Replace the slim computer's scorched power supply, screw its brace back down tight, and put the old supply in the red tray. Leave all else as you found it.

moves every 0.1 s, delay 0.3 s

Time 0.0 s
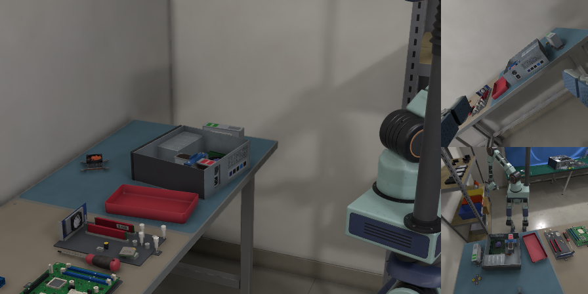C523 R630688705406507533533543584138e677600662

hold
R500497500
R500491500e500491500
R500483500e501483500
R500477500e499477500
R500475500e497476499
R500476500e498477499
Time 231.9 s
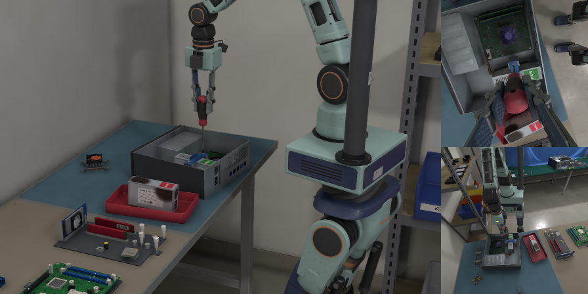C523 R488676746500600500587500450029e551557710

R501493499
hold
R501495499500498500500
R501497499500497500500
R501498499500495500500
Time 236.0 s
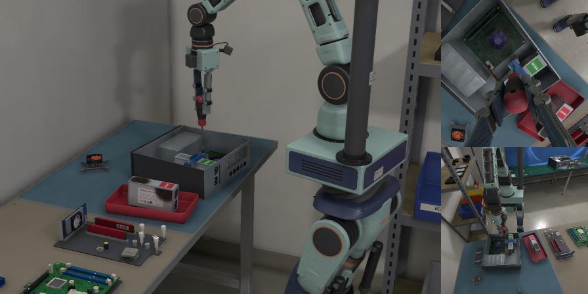C523 R487676746500600500556500417029e549557708

R500500500500498500500
hold
hold
hold
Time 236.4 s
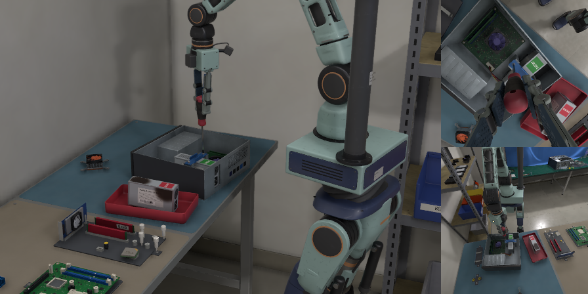C523 R487676746500600500552500415029e549557708

R500500500
hold
R500497500500501500500
R500495500
R500494500
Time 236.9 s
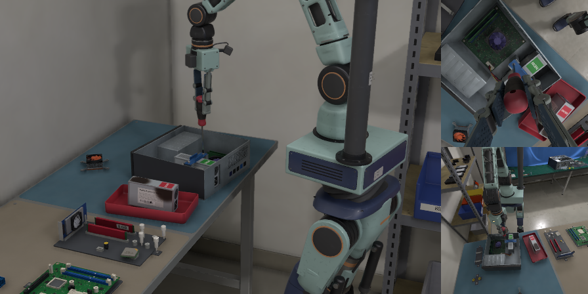C523 R487676746500600500554500416029e549557708

R500494500
hold
hold
R500500500
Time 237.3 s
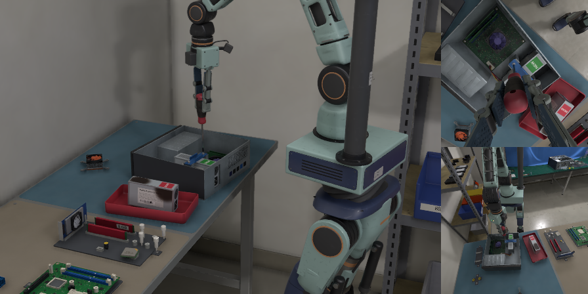C523 R487674746500600500554500416029e549557708

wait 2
R500498500
R500495500
R499491498500496500500
R498489495500490500500
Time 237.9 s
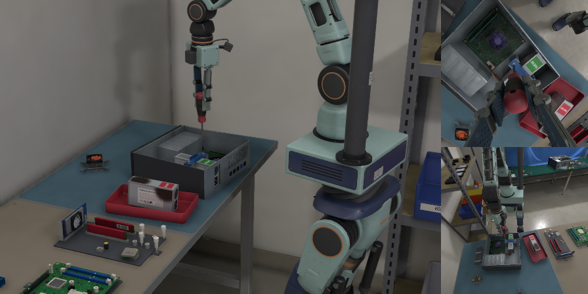C523 R487674746500600500554500416029e550557707

R495490491500481500500
R493491486500471500500
R491494481500462500500
R490497478500455500500
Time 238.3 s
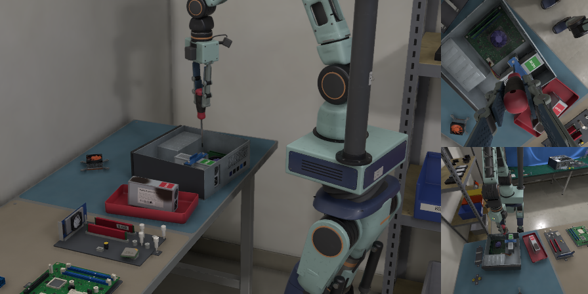C523 R486670745500600500562500422029e551556706

R490499477500454500500
R490499478500454500500
R490499479500457501500
R491499482500463501500
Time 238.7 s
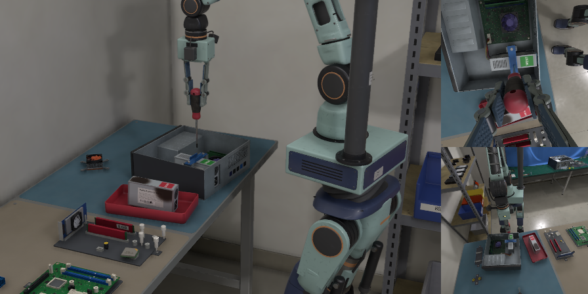C523 R482668737500600500595500469029e552555705

R494499486500472500500
R496499491500482500500
R498499496499491500500
hold
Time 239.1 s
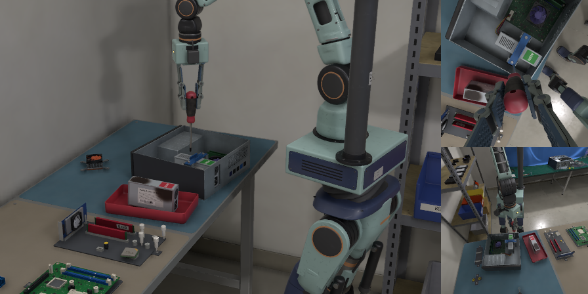C523 R478667728500600500596500528029e552555705

hold
hold
R499504502501509500500
R499509504501519500500
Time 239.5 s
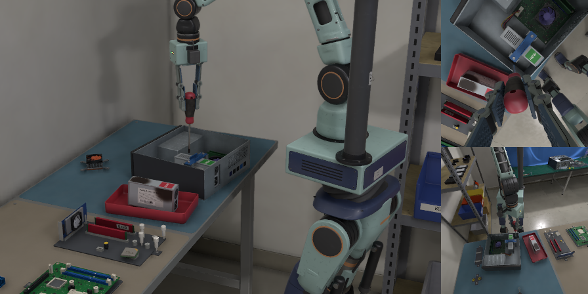C523 R478667727500600499592500540029e552556706

R499515505500529500500
R499518507500534500500
R499515505500525500500
R499511502500513500500
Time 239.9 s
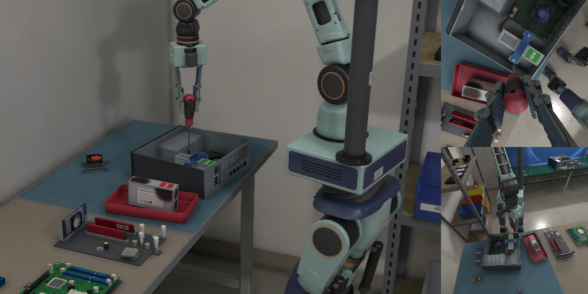C523 R477670728500600500598500521029e550556706

R500507501500504500500
R500504501
R500503501
hold
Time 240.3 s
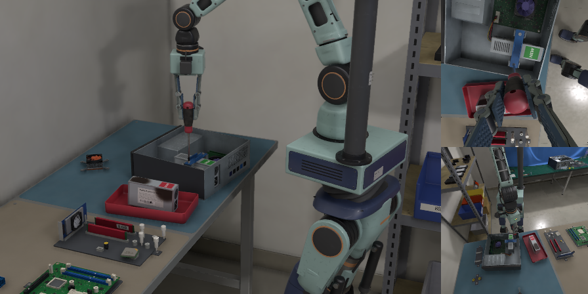C523 R477676729500600500600500490029e547558707

hold
R500503500501524500500
R500503500501548500500
R499504501501558500500
R499504501500557500500
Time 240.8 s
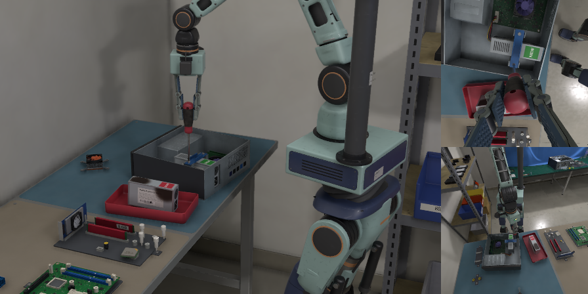C523 R477676729500600499599500487029e546558707

R499504502500559500500
R499504501501559500500
R499504501501560500500
R500504502501560500500
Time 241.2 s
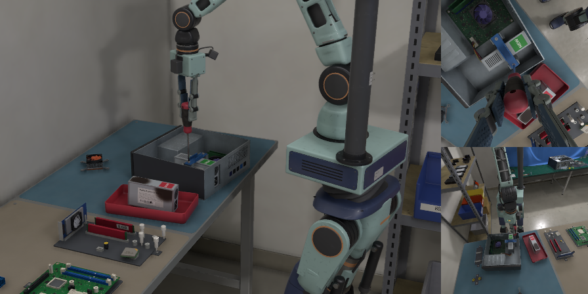C523 R477676729500600499556499417029e545558704

R500504502500558500500
R500504502500558499500
R500504502501559499500
R501504501501559499500
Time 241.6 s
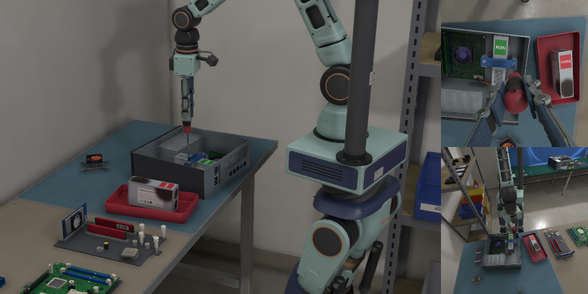C523 R476676730499600499472499404029e543558700

R501504501501558500500
R501504501501558500500
R501504501501559499500
R501504501500559499500
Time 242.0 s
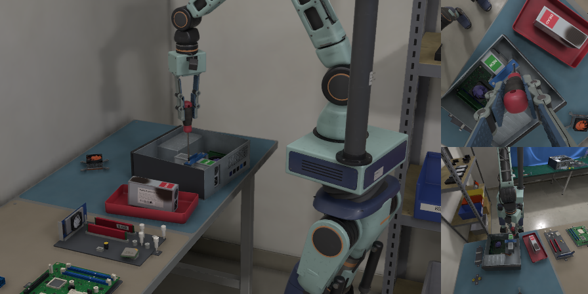C523 R476676730500600499409499459029e541558696

R502504501500558500500
R502504500501559500500
R501504500501559499500
R501504500500558499500
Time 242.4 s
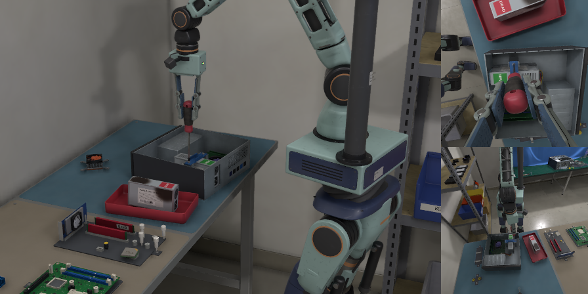C523 R477676730500600499410500544029e539558692

R501504500500559499500
R501503500501553499500e491504484
R500499500
R500495500501499500500
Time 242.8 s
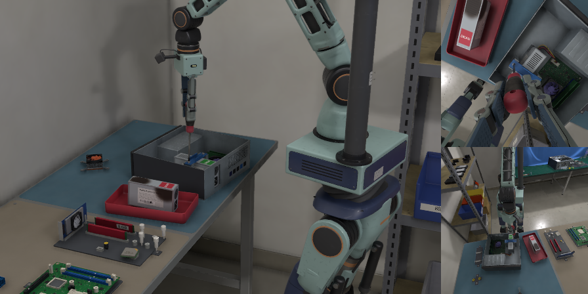C523 R477676730499600499476501597029e537559687

R500494501501470500500
R500496500501452500500
R499499499500445500500
R499500499500443500500
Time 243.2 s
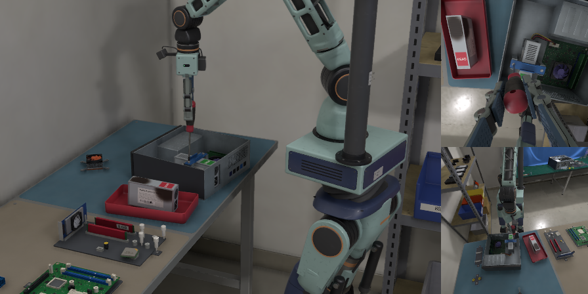C523 R477675730500600500500500600029e536559684

R498499500500442500500
R499499499500443500500
R499500499500443500500
R499500499500442500500
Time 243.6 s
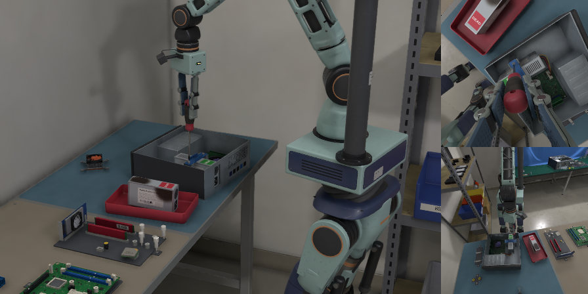C523 R477674730500600500427500568029e539558688

R499499499500444500500
R499499499500444500500
R500499498500442500500
R500500498500442500500
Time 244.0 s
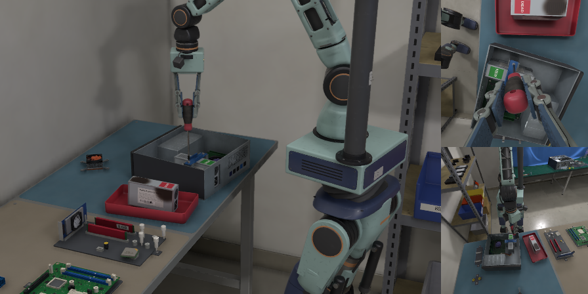C523 R476674730500600500401500490029e541557692

R500500498500444500500
R499500498500442500500
R500499499500443500500
R500499499501443500500
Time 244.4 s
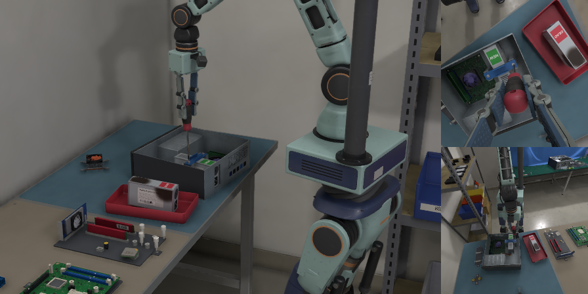C523 R476674729500600500443500418029e543557696

R500499498501443500500
R501500498500443500500
R501500499500443500500
R501500499500444500500
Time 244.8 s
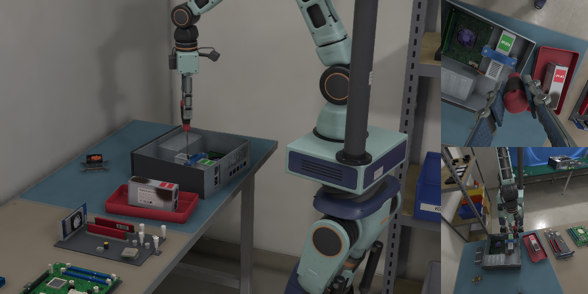C523 R476674728500600500524500403029e544557700

R500499499500442500500
R500499499500445500500e503501505
R500499500500467500500
hold
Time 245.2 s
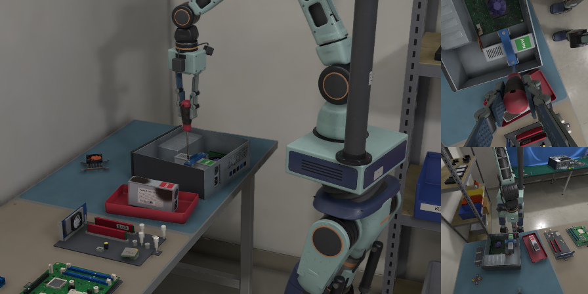C523 R476674728500600500589500455029e546557703

hold
R500500500500500501500
hold
R500500500500500500500
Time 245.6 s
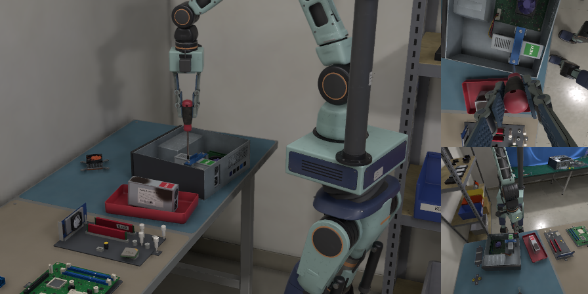C523 R476673728500600500600500494029e547557705

R500500501
R502502503500501499500
R503503505500503500500
R502504504500503500500
